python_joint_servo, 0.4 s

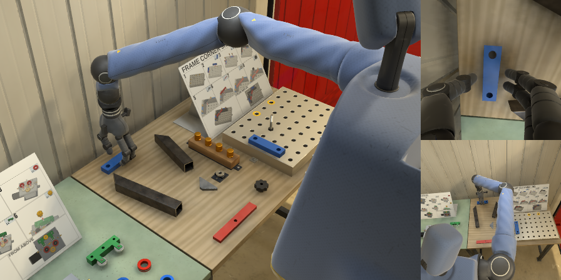R joints 87 11 -111 58 -70 8 -44, 949 -48 40, 0 0 -100, -100 -6 0, 56, tips 0 -40 176, 15 38 178, -15 38 178. Torso joints 818. Base. Camera -215 821 1238, 50 -60 -63, -76 -64 0
arm.servo_j([1.517, 0.186, -1.934, 1.016, -1.217, 0.139, -0.764])
arm.gripper.move(0.056)
arm.move_thumb(0.000, -0.040, 0.176)
arm.move_index(0.015, 0.038, 0.178)
arm.move_middle(-0.015, 0.038, 0.178)
torso.move(0.818)
base.move(0.000, 0.000, 0.000)

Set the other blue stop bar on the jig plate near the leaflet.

arm.servo_j([1.498, 0.180, -1.939, 0.999, -1.201, 0.131, -0.772])
